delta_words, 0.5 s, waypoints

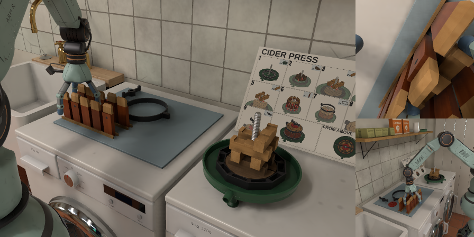R -332 444 934, -7 99 -10, 56 12 82, 115, tips 0 -71 146, 56 30 149, -55 30 149. Base. Camera 523, 1 46 89, 100 -1 0

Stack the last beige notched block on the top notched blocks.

R right 8 up 99 near 3 cw 2 close 15t500499500i492498501m507498501
